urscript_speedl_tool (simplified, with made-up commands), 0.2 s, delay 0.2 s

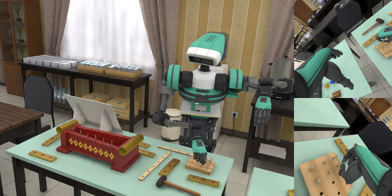R 340 818 1357, 3 100 -6, 12 -6 -99, 0, tips 18 37 105, 19 54 107, 6 44 65, -10 41 58, -21 40 53. L 622 547 1368, 0 100 0, 43 0 90, 96, tips 15 12 123, 21 -106 124, 4 -106 125, -13 -107 122, -28 -104 102. Base. Camera 867, 1 30 95, 100 -4 0

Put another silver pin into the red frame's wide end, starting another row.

right: speedl(in_tool([-0.084, -0.032, -0.124, 0.00, 0.00, 0.00]), a=5)
right: rq_move(255)
right: set_thumb([0.000, 0.000, 0.000])
right: set_index([0.000, 0.000, 0.000])
right: set_middle([0.000, 0.000, 0.000])
right: set_ring([0.000, 0.000, 0.000])
right: set_little([0.000, 0.000, 0.000])
left: speedl(in_tool([0.000, 0.000, 0.000, 0.00, 0.00, 0.00]), a=5)
left: rq_move(0)
left: set_thumb([0.000, 0.000, 0.000])
left: set_index([0.000, 0.000, 0.000])
left: set_middle([0.000, 0.000, 0.000])
left: set_ring([0.000, 0.000, 0.000])
left: set_little([0.000, 0.000, 0.000])
set_base([0.000, 0.000, 0.00])
